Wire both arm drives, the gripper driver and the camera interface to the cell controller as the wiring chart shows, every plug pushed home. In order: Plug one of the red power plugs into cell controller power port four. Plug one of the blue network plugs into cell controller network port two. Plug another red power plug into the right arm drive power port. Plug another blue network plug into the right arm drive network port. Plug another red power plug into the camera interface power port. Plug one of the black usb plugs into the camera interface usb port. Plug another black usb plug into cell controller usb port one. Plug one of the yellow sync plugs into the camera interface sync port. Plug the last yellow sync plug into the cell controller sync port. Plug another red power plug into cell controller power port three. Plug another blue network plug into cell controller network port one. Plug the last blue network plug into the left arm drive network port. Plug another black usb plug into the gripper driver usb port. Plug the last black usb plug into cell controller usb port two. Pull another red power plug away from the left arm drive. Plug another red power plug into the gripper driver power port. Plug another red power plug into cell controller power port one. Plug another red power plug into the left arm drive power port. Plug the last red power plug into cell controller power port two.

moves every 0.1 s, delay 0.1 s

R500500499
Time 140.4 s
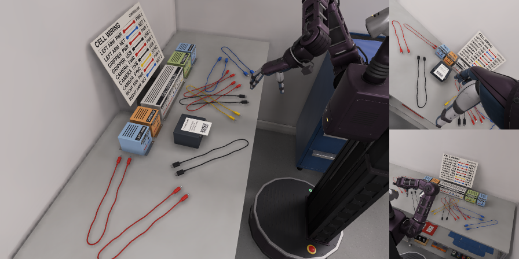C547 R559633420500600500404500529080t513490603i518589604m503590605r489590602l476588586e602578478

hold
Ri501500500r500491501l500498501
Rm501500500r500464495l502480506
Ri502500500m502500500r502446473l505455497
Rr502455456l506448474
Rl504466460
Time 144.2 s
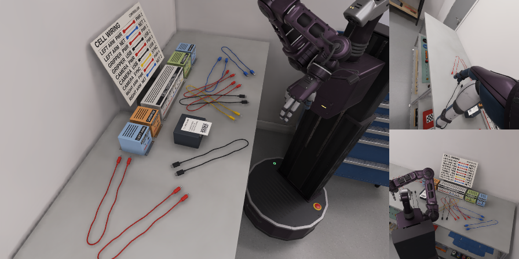C547 R578633390500600500417500444080t513489603i520589604m505590605r492534556l482533550e561578459

B494482554
B495487539
B497493522
hold
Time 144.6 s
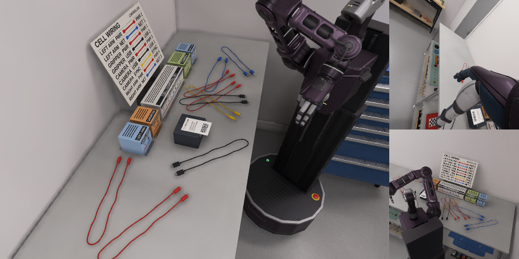C547 R586633388500600500426500433080t513489603i520589604m505590605r492534556l482533550e559578454

hold
hold
hold
hold
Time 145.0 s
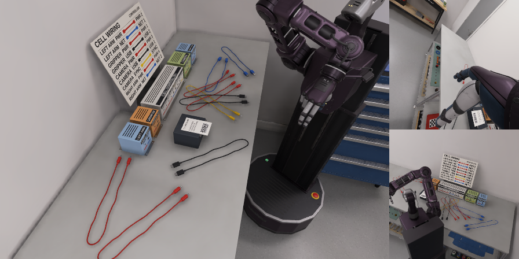C547 R587634388500600500426500433080t513489603i520589604m505590605r492534556l482533550e559578454

hold
hold
R509498498498494493500t500506501i500492501m500493500e498498508
R517495497496488486500t500512501i500485501m500488500e494499515
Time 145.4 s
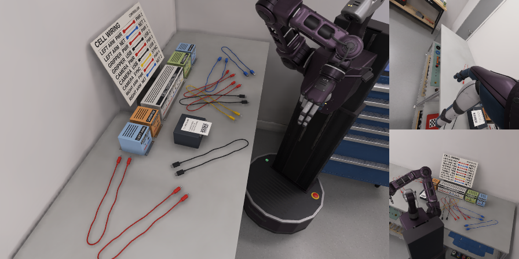C547 R587633388500600500426500432080t513489603i520589604m505589605r492534556l482533550e559578455

R524490497493481479500t500512501m500488500e482507518
R528485497490478476500t500512500i500489500m500488500
R529478497486476473500t500512500i500489500m500488500
R528472499483476472500t500513500i500488500m500488500
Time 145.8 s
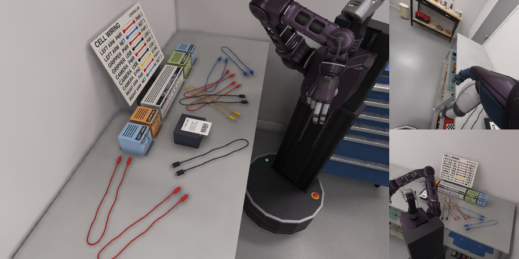C547 R597629387529595494448511415057t513504605i520572605m505575605r492534556l482533550e550584461

R525464502478476471500t500513500i500488500m500488500
R523456504473475470500t500511500i500495500m500490500
R517450508470477471500t500503500i500496500m500495500e468544515
R511447510468480472500t500503500i500498500m500496500e473544512
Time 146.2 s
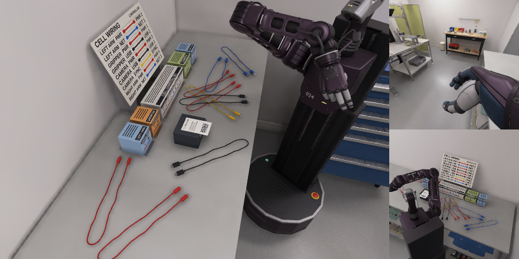C547 R608613388567573485481497402029t513518605i520560606m505561605r492534556l482533550e536599466

R505448514467483473500t500502499i500496499m500498499e477544509
R500450516467486474500t501510498i499493499m500494499r500500498l501500498
R495450521465488474500t500503500i500498500m500498500r500500499l501500500
R491451525464489474500t500507499i500497500m500496499r500500498l500500499
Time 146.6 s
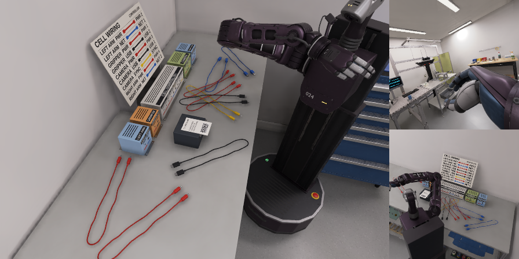C547 R610592393591535478494459409020t513523604i519555605m505556605r492534555l482533549e528616468

R487453531462490473500t499496501i501504501m500503501r500500501l500500501
R484456535462491473500
R481461540463493473500i500503500m500503501
R480467544464493474500
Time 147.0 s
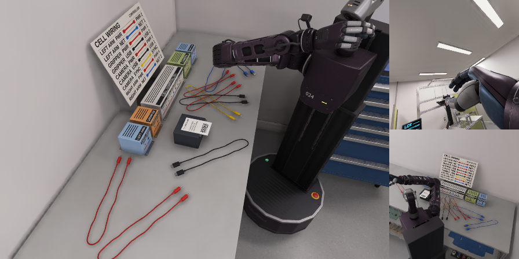C547 R604572406598490484482423438023t512522604i520558606m505558605r492534555l482533550e527637461

R478472552462494474500
R475477558460494474500e522551458
R475485561460495476500e522538464
R477492563460496478500e521526468
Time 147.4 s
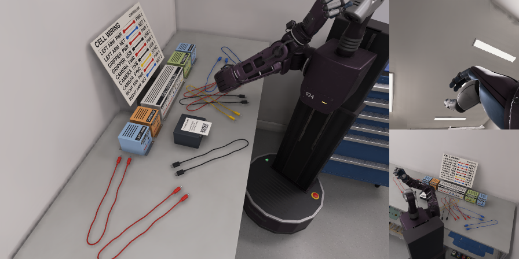C547 R594560427588454506456413479025t512521604i520558605m505558606r492534555l482533550e533655448

R479498566459497479500e518512473
R481504568459498480500e510501482
R485511569458500481500e503489490
R489516569457502483500e497480496
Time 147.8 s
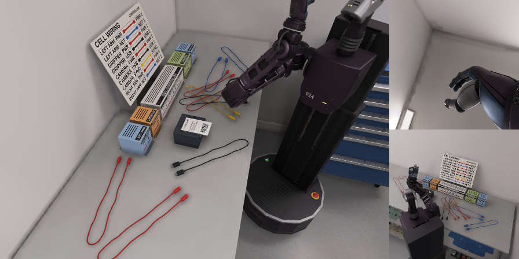C547 R584560454573442537433429521025t512521604i520558605m505558606r492534555l482533550e537657441

R494521568456503484500e496475496
R499526567455505484500e495471498
R503528562457506484500e498469496
R507530558458507484500
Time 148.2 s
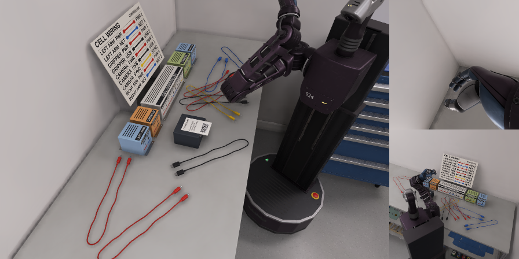C547 R580569482563455563423470556025t512521604i520558605m505558606r492534555l482533550e535647441

R510532553458507484500
R513533550457507484500e504462492
R516534547457506483500e504458495
R517534544457505481500
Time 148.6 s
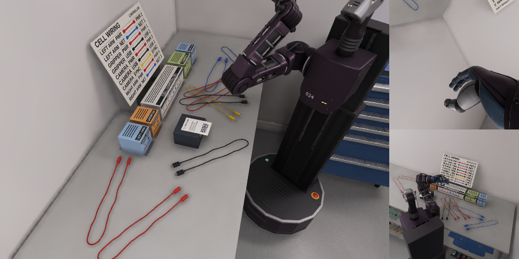C547 R583582503563481575429524566025t512521604i520558605m505558606r492534555l482533550e537633439

R517534540459503481500
R516534537459500481500
R515535534459497480500
R515536532458493480500
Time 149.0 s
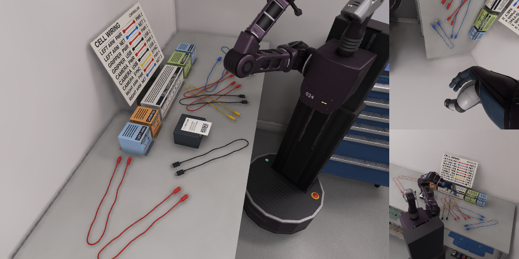C547 R589597519563506577445573540025t512521604i520558605m505558606r492534555l482533550e537615444

R513536530460490481500e511454520
R510536528461487482500e513455521
R507535526463484482500e515458523
R505536524463481483500
